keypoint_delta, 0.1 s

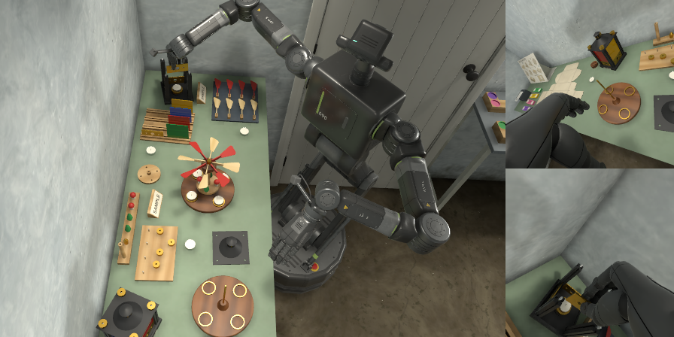R -199 1308 1420, 0 100 4, -32 -4 94, 0, tips 15 40 125, 21 53 126, 4 54 125, -13 53 122, -28 50 109. L 226 1235 600, 0 100 0, 74 0 68, 96, tips 15 12 123, 21 -106 124, 4 -106 125, -13 -107 122, -28 -104 102. Base. Camera 1521, 8 81 57, 99 -10 0

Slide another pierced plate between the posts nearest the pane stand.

R500504501500501498501501498t502516494i499488495m500499499r500498499l500500500 L500500500500500500500500501 B500500500
